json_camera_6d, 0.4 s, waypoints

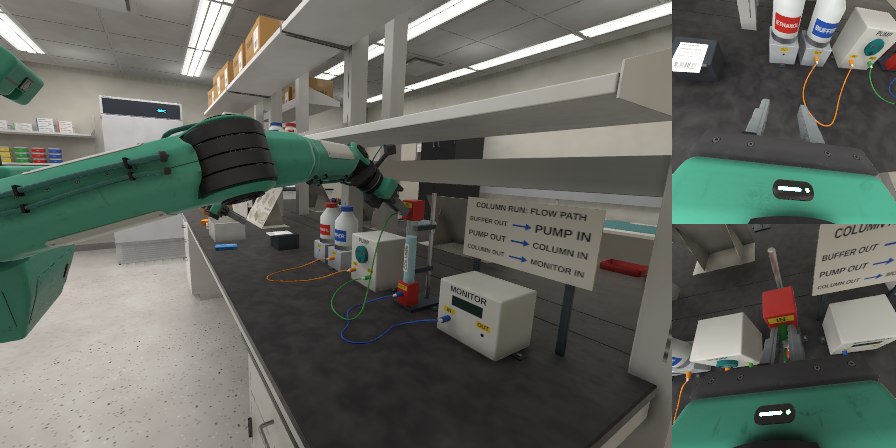R 177 -38 832, 69 52 50, 50 17 -85, 12. L -362 -16 1194, 78 49 39, 35 17 -92, 43. Base. Camera 1293, 2 -98 -18
{"right": {"position": [0.177, -0.038, 0.832], "rotation": [0.524, -0.840, 0.138, 0.495, 0.169, -0.852], "gripper": 0.012}, "left": {"position": [-0.362, -0.016, 1.194], "rotation": [0.517, -0.855, 0.036, 0.347, 0.171, -0.922], "gripper": 0.043}, "base": [0.000, 0.000, 0.000]}

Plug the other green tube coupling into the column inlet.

{"right": {"position": [0.175, -0.039, 0.830], "rotation": [0.525, -0.840, 0.139, 0.495, 0.168, -0.853], "gripper": 0.030}, "left": {"position": [-0.363, -0.016, 1.193], "rotation": [0.517, -0.856, 0.035, 0.347, 0.172, -0.922], "gripper": 0.043}, "base": [0.000, 0.000, -0.001]}
